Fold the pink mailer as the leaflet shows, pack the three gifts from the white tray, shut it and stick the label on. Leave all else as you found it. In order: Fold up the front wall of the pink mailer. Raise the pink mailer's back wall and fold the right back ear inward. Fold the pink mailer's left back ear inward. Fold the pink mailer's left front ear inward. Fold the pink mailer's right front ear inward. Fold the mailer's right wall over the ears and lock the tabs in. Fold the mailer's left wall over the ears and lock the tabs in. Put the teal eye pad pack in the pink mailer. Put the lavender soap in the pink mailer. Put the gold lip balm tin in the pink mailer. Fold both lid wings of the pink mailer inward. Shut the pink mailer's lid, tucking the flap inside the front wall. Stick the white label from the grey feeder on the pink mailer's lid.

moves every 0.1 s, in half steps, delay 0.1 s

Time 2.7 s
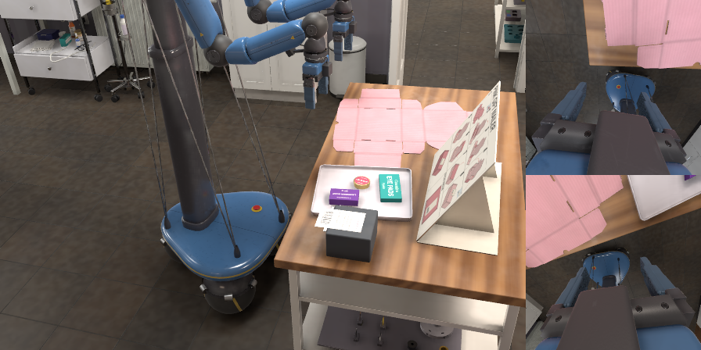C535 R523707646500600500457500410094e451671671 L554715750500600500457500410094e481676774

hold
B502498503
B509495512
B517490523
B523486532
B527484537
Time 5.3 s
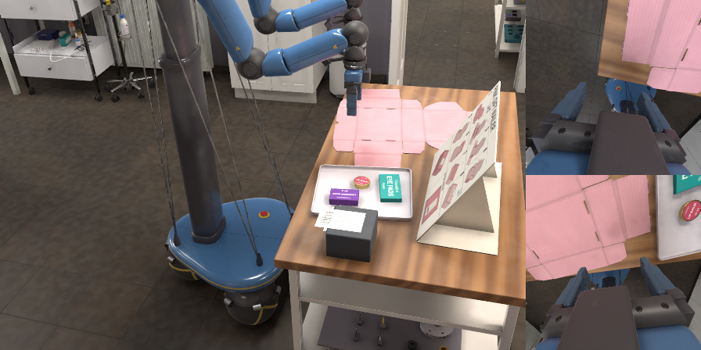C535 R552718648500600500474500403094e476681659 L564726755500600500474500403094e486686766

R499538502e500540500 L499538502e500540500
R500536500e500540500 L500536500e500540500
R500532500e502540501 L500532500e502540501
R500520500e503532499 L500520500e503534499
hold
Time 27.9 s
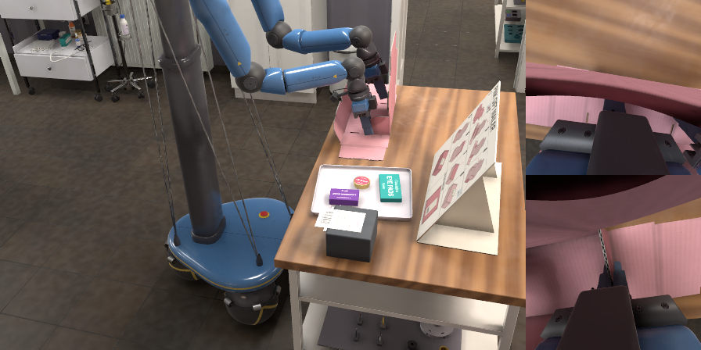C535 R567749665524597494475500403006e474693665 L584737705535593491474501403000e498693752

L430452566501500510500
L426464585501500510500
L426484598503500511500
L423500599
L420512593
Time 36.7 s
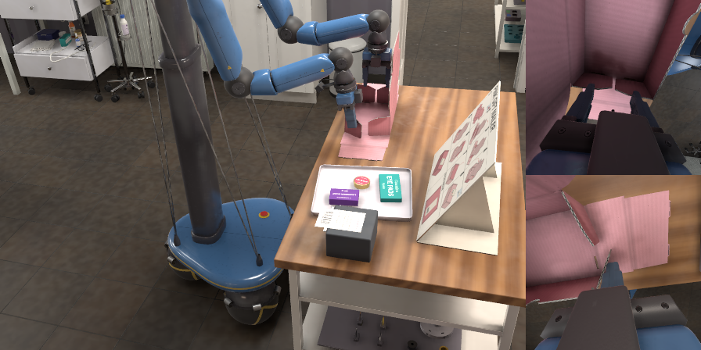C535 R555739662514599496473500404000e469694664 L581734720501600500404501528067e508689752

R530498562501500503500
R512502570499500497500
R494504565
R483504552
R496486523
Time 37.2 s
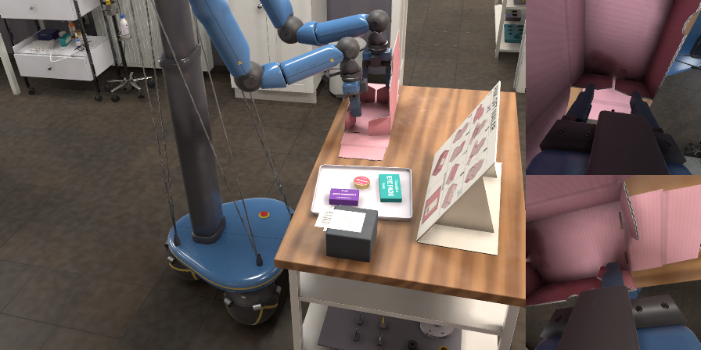C535 R558738677513599496472499404000e473693668 L581734720501600500404501528067e508689752

R516464495 L495530502501500503511
R524454472500500496500
R521456452498500495500
R513472427499500497500
R504492402
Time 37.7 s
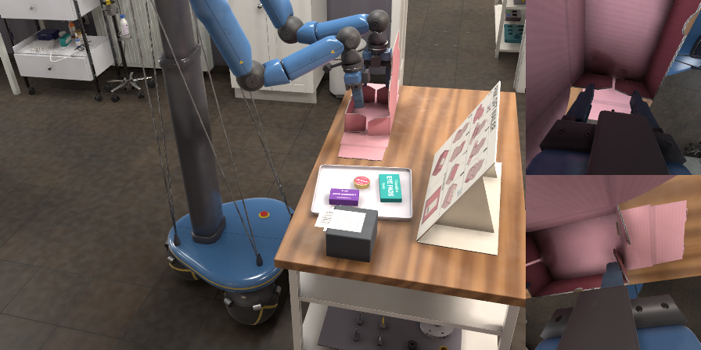C535 R560728669517598495472500404000e475692666 L581733720501600499404501528076e508688752

R497514389500500504500
R498526387502500508500
R495540388502500513500
R492552390503500515500
R488558402503500515500
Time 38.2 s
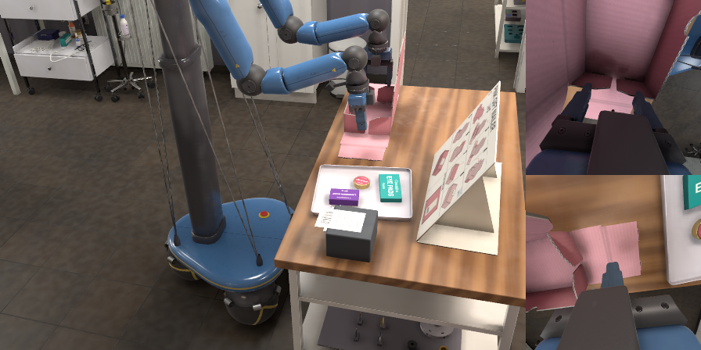C535 R557736637508600498473501404000e476691656 L581733720501600500404501528076e508689752

R485556419501500514500
R484548441501496510500
R487536461502492505500
R494520481
hold
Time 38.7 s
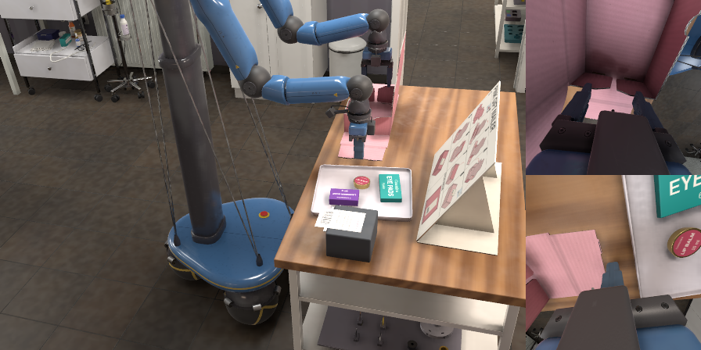C535 R553746623501600501476501403000e478690650 L581733720502600500404502528076e508689752

hold
hold
R504504500
R504504500502500501500
R504510502
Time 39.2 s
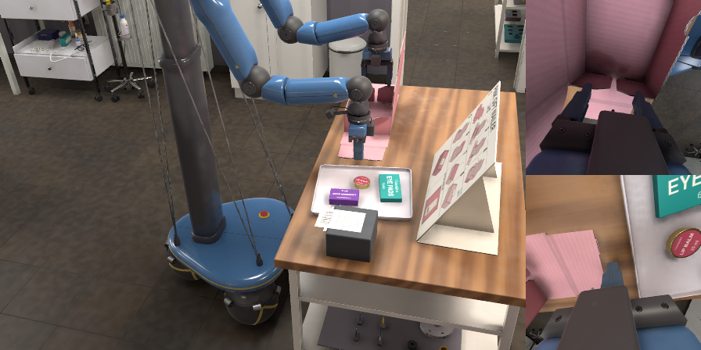C535 R553747623501600501476501403000e478690651 L581733720501600499404502528076e508689752

R505522503
R508526507
R507520508
R507512508
R507508508
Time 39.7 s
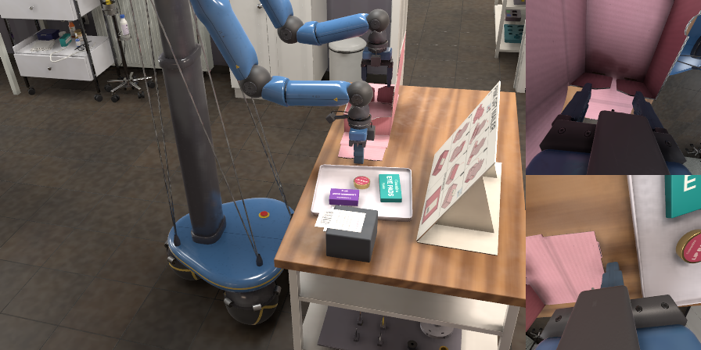C535 R553751624501600501476501403000e478690651 L581733720502600500404502528076e508688752

R507508513
R507508515 L493534501
R508508514498500487500
R508504511493500467500
R507504508489500453500
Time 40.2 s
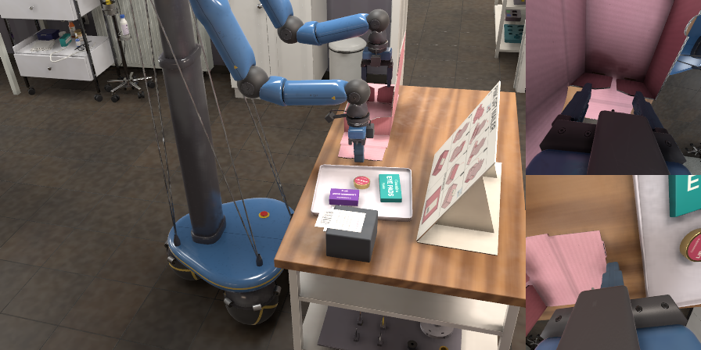C535 R554750626512599497476500403000e472693654 L581733720501600500404501528076e508688752

R506502506489502449500
R507502508509506455500
R506502510541510470500
R506502510562508482500
R506502510565502485500
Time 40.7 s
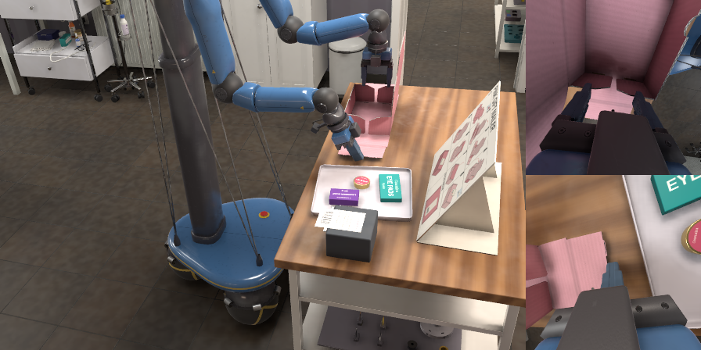C535 R554749626545589508472522407000e457697658 L581733720501600500404501528076e509688752

R507500513555500487500
R507496513545500488500
R507484517537496495520
R504466523532488504500
R502456530532484508540
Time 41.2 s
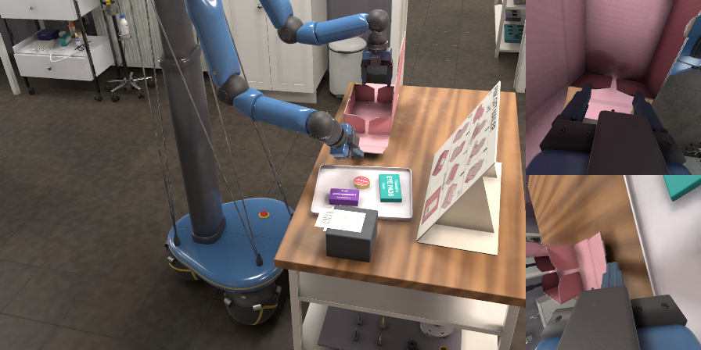C535 R554744629551571548479565427000e462695649 L581733720501600500404501528076e508689752

R502450533534486505540
R505450537527490501540
R508456543517496498535
R510464553510498499500
R510470556
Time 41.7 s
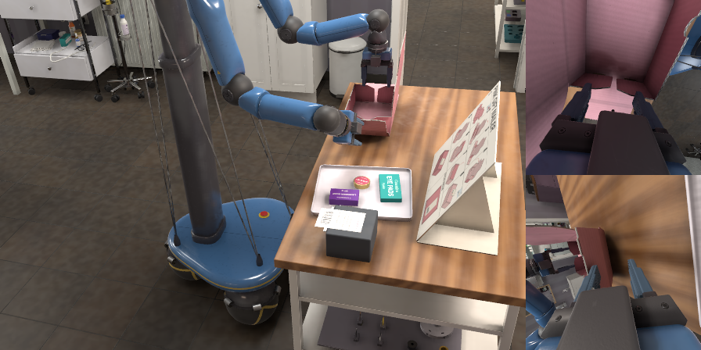C535 R555731640546560566483579441058e464694649 L581733720502600499404502528076e508689752

R512478557
R517486557497500501500
R519492556495500502500
R522496555489500503500
R519504556486498504500
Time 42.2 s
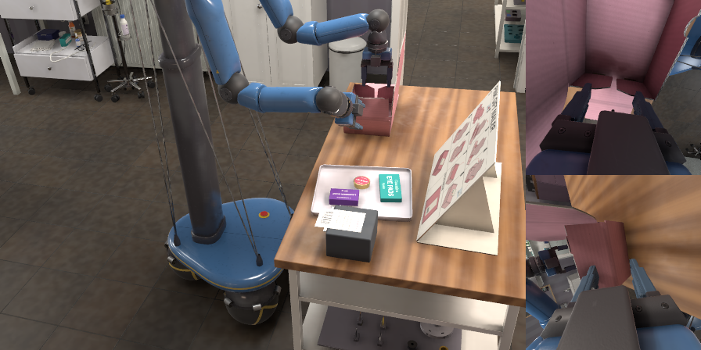C535 R558727656545563563482575437058e461696655 L581733720502600499404502528076e508689752

R519510556485500506500
R520518554476500507488
R520526552460498510500
R517530539448500512474
R515532522439502512500
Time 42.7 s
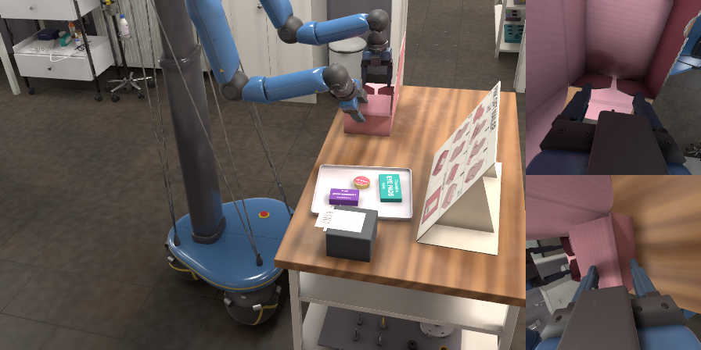C535 R562732669539583540477551417058e462696660 L581733720502600500404502528076e508689752

R514536503442506507500
R517542489453506495500
R519550490464504487500
R518554487471504486500
R514544487474502488500
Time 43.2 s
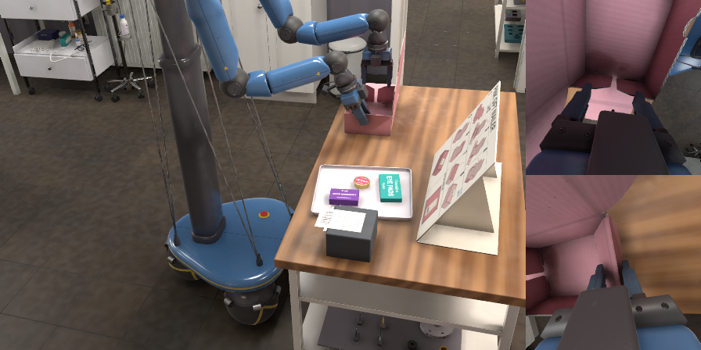C535 R565741668544590499473512405032e460696664 L581733720501600499404502528076e508689752

R508540490475502491500
R506528494478502495488
R502518492484500500500
R502512488488500505467
R500508484485502507500
